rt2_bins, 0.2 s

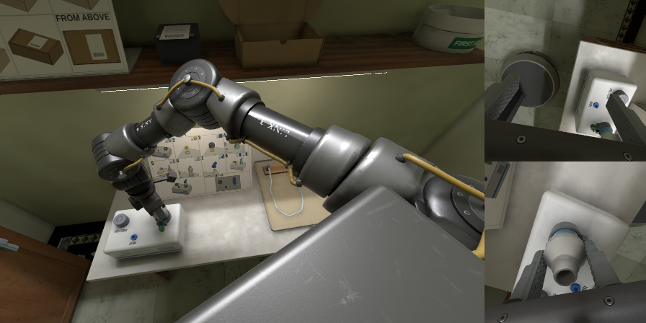R 501 58 161, 0 0 -100, -98 -21 0, 48. L 418 355 322, 0 -1 -100, 91 -43 0, 110. Base. Head -31 50. Camera 116 -39 749, 55 -33 -77, -51 -86 0

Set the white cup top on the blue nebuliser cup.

0 128 128 128 128 128 99 163 128 128 128 128 128 128 0 128 128 128 128 128
